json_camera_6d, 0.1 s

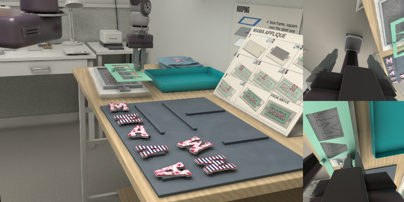R -49 -138 1309, -4 95 30, 96 -5 29, 13. L -438 -382 1276, -4 95 32, 95 13 -28, 94. Base. Camera 386, 3 -95 -32
{"right": {"position": [-0.049, -0.138, 1.309], "rotation": [-0.287, -0.303, 0.909, 0.957, -0.052, 0.285], "gripper": 0.013}, "left": {"position": [-0.438, -0.382, 1.276], "rotation": [0.306, -0.291, 0.906, 0.951, 0.131, -0.279], "gripper": 0.094}, "base": [0.000, 0.000, 0.000]}

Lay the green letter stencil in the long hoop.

{"right": {"position": [-0.073, -0.155, 1.360], "rotation": [-0.278, -0.314, 0.908, 0.959, -0.045, 0.279], "gripper": 0.000}, "left": {"position": [-0.438, -0.382, 1.276], "rotation": [0.306, -0.292, 0.906, 0.951, 0.130, -0.279], "gripper": 0.094}, "base": [0.000, 0.000, 0.000]}
